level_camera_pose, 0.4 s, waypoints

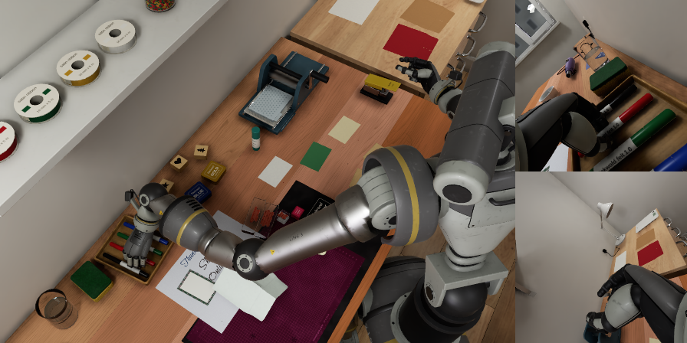R 372 945 951, -91 0 42, 40 22 89, 16, tips 12 19 105, 13 59 105, 5 36 63, -8 34 56, -18 33 50. L -333 1250 546, -6 100 -1, 45 4 89, 14, tips 12 -26 104, 18 -52 105, 3 -53 105, -10 -53 102, -23 -55 92. Camera 1267, -1 84 55, 100 1 0
R593736488409500542540522589016t500500500i500500500m500500500r500500500l500500500 L417813387494600499545504589014t500500500i500500500m500500500r500500500l500500500

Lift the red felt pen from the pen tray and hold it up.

R593736488409500541540522589016i499500500r500500501l501499500 L417813387494600499545504589006t501496500i500504500m500505500r500505500l500505500
